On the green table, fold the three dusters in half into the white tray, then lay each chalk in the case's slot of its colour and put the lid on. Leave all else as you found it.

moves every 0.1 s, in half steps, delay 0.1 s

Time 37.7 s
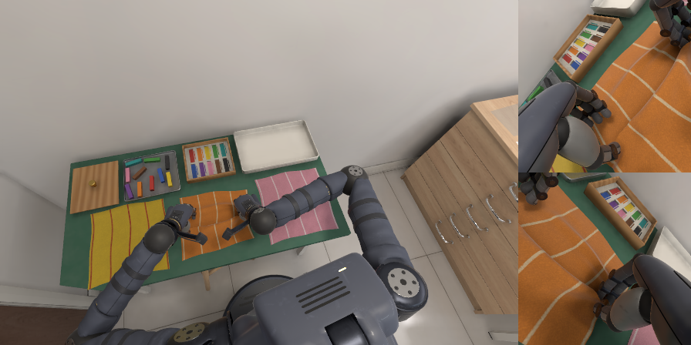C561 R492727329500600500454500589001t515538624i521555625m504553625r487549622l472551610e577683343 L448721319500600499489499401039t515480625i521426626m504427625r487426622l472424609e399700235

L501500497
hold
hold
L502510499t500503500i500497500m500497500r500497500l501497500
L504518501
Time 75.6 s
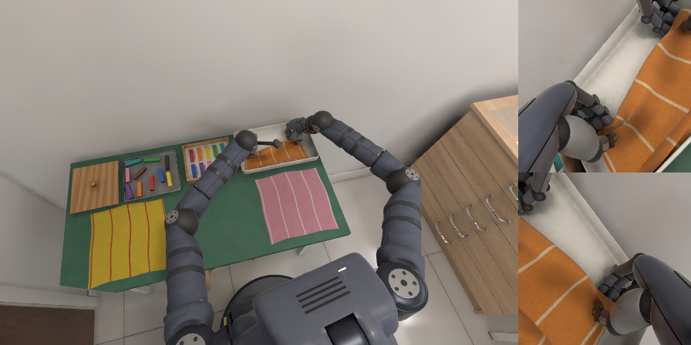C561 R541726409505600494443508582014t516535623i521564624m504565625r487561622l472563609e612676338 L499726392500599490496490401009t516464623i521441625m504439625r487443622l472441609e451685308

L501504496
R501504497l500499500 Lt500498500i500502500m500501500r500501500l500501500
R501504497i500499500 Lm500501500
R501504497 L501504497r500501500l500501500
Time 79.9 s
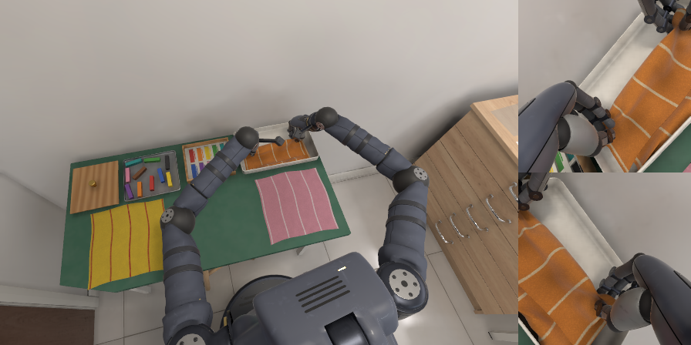C561 R542717405505600493443508582002t516542622i521558624m504560624r487557622l472559609e615672337 L500717389500599489496489401000t515459624i521446625m504444625r487449622l472447609e448683308

R501494497 L501494497l500495500
Lt500501500
hold
hold
R499492498 L499500503503500501500t500508500i500492500m500493500r500492500l500493500
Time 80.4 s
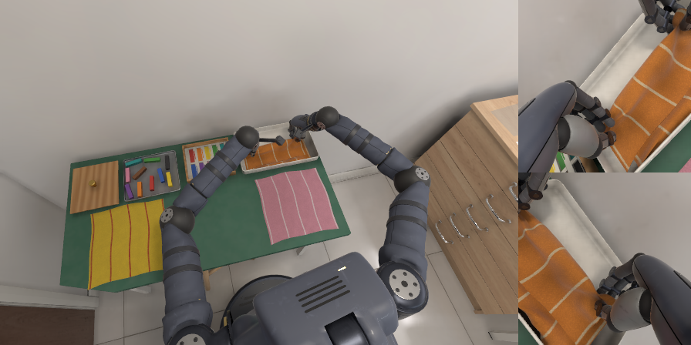C561 R543716405505600493443508582002t516542622i521558624m504560624r487557622l472559609e616672337 L500715388500599489496489401004t515463624i521444626m504443625r487443622l472441609e448682308

R499486498503500501500 L499498504504500501500t500516500i500483500m500489499r500489500l500486500
R499484498505500502500 L499498504506500500500t500521500m500485500r500485500l500481500
R499484498505500502500 L499498504506500500500t500515500i500486499m500487500l501485500
R499484498503500503500 L499498504506500500500m500489501r500489500
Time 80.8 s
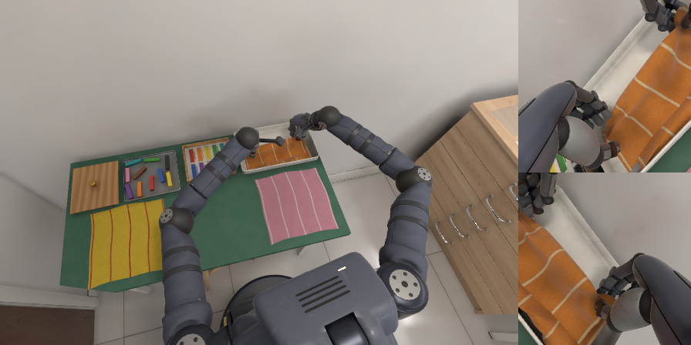C561 R543713405504600495443506582002t516542622i521558624m504560624r487557622l472559609e617671337 L500715389500600493496493400036t515480625i521428626m504430625r487430622l472425610e448682308

R499484498503500503500 L500498506i500495500m500494500
R499484498503500503500 L500498506504500499500m500497500e496494499
R501484497503500503500 L502496506506500500500
R501486497503500503500 L499496504506500500500
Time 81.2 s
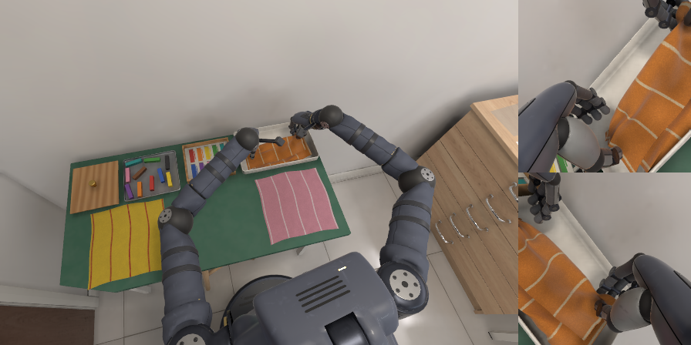C561 R542709404501600498443503582002t516542622i521558624m504560624r487557622l472559609e618670336 L500715391500600497496497400048t515485624i521422626m504422625r487421622l473420610e447682308

R499488498 L499498503506500498500
R497492499503500501500 L499500503
hold
hold
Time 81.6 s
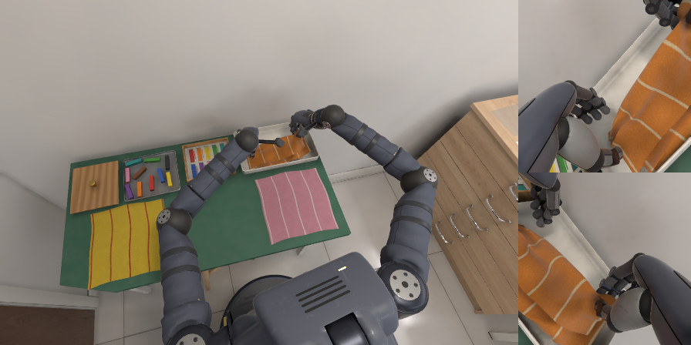C561 R542707404500600500443500582002t516542622i521558624m504560624r487557622l472559609e619669336 L500714392501600500496500400048t515485624i521421626m504422625r487421622l473420610e446682308

hold
hold
R500500500 L501504504496500501500t500498500i500501500m500501500r500502500l500502500
L505510507492500501500t500493499i500504499m500502499
L508520512t500499500i500501500m500501500
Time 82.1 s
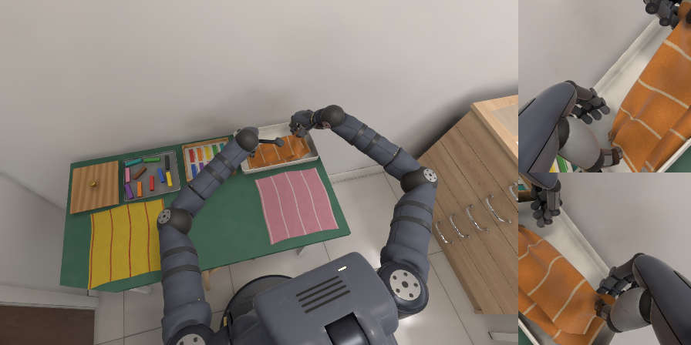C561 R542707404500600500443500582002t516542622i521558624m504560624r487557622l472559609e619670336 L500715392500600499496499400047t515484624i521422626m504422625r487422622l473420609e447682308

L506526513i500501500m500501500
L503530508t500502500
L503530503
L503526501
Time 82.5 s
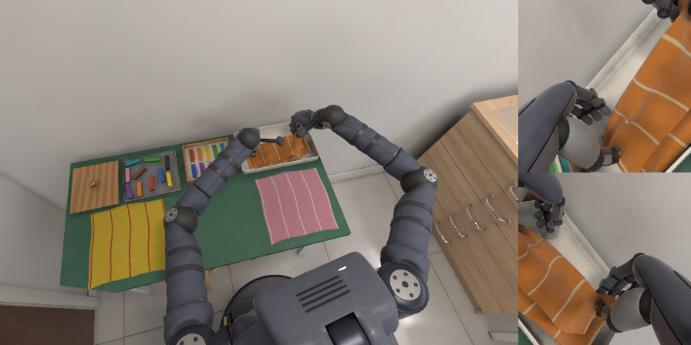C561 R542707404500600500443500582002t516542622i521558624m504560624r487557622l472559609e619670336 L501720394500600496496496400044t515483624i521424625m504424625r487423622l473421609e451683309

L500520500t500499500r500503500l500502500
L498514501t500495500i500503500m500501500r500506500l500506500
L498508501t500500501i499500500m501500500r500501500l500501500
Lt500501500i500501500m500501500r500498500l500498500
